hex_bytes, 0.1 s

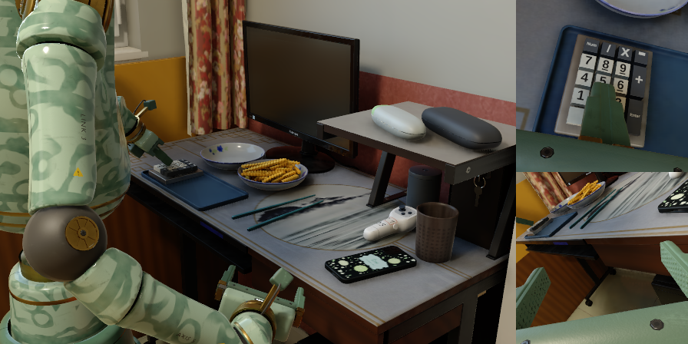R 9 531 890, 13 10 99, 95 27 -16, 110. L -246 529 1521, 54 74 41, 60 0 -80, 0. Base. Camera 579, 0 35 94, 100 1 0

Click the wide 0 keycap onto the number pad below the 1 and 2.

8008008008008008000007C680383F800800800FDB800800800
